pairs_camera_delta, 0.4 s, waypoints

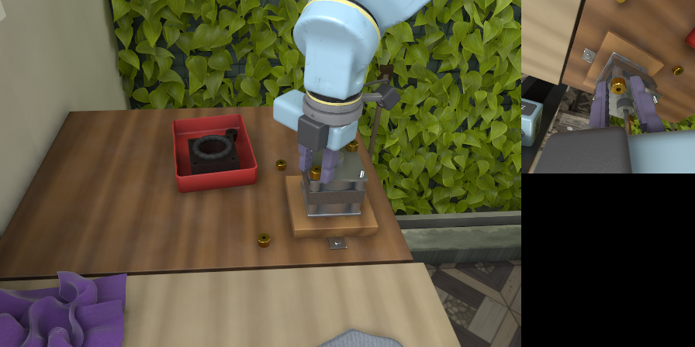R 83 -3 566, 0 78 63, -70 -45 55, 26. Camera 463, 1 -77 -63

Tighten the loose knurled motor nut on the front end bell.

position x=+4 y=-6 z=+8 rotation rx=+0.3 ry=-41.8 rz=-33.7
